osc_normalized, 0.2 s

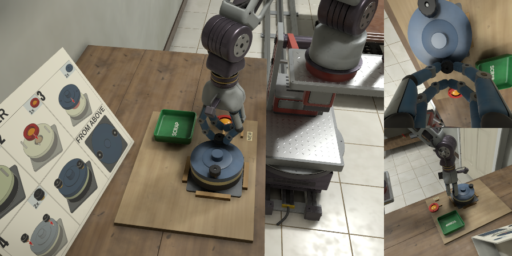R 718 -316 90, -1 1 -100, -25 -97 -1, 19, tips 19 -18 147, 18 16 147, -18 6 142, -18 -6 142. Base. Camera 1399 -283 720, -73 -11 -67, -15 99 0

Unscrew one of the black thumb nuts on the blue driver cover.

[0.002, -0.045, 0.006, 0.003, -0.014, 0.695, 0.93, 0.000, 0.000, 0.000, 0.000, 0.011, 0.001, 0.000, 0.004, 0.007, 0.000, 0.000, 0.000, 0.000, 0.000, 0.000]
